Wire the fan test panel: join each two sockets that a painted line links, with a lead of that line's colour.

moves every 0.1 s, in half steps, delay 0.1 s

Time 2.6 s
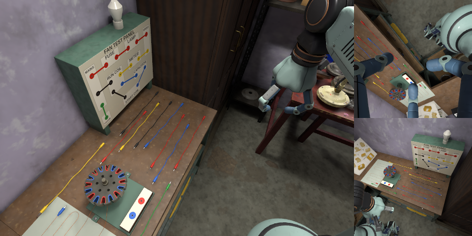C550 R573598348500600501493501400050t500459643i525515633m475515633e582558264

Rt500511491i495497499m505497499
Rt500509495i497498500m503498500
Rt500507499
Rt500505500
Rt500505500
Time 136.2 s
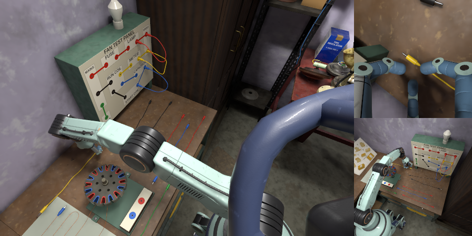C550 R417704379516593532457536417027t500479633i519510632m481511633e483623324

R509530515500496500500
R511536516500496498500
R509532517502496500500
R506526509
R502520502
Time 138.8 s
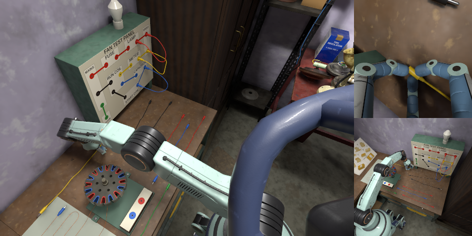C550 R419710382514593533460536416011t500484632i512506632m490505632e484624326

R511444502501496504500i495499497
R519446503501488504500
R527456504503480504500m505499497
R535464504503474504500
R539470504503472504500
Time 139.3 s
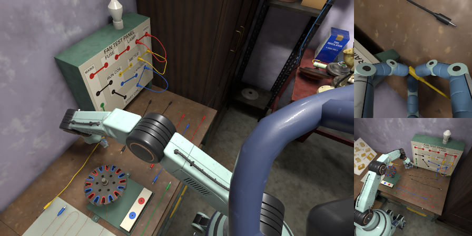C550 R425697383506593536471536412011t500484632i512506632m490505632e492605325

R543476505503472506500
R548482506503470506500
R550488508505466505500
R554490507505464507500i495499498
R556490507506464509500
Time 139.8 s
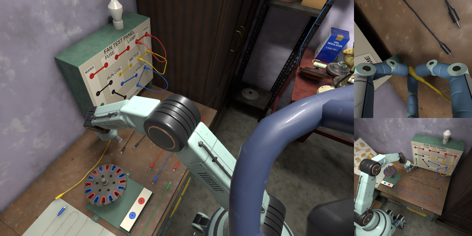C550 R437693385489591540496539408011t500484632i512506632m490505632e505588323

R558488507508464511500
R560488508510462514500i495499497
R562488510513462516500
R565490514515466518500
R565492516517468519500i495500497
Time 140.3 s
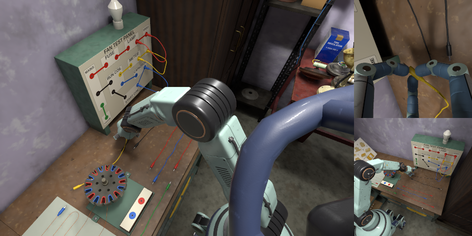C550 R453690388463583541521550416011t500484632i512506632m489505632e521575322

R561494525522470521500
R553498536526472522500
R537506553532474521500m506499497
R521514564536474520500
R506520572540472522500
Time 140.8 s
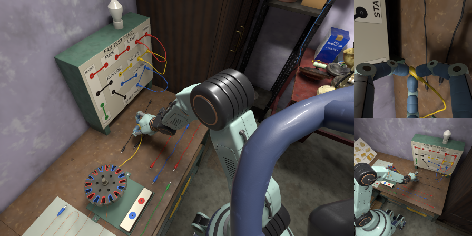C550 R464690400437562547529575440011t500484632i512507632m490506632e527577332

R494522574542472523500
R488524575542474523500
R484526576542478523500
R477530573538484520500i495498497m506500497
R469532570533488517500
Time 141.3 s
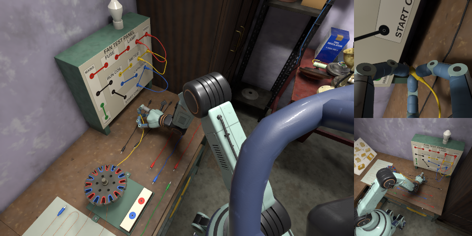C550 R460696420417529548521595479011t500484632i512507632m490506632e524599355

R461532557522492513500
R456530544514494510500
R458526531509496507500
R465520520505498503500
R477512510502498502500
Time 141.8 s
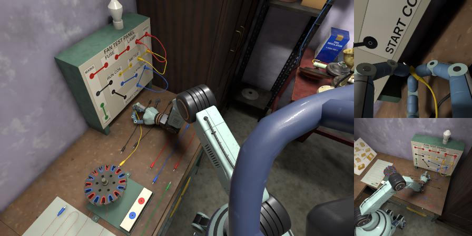C550 R450703431413516546515599493011t500484632i512507632m490506632e520617363

hold
R498500500
hold
hold
hold
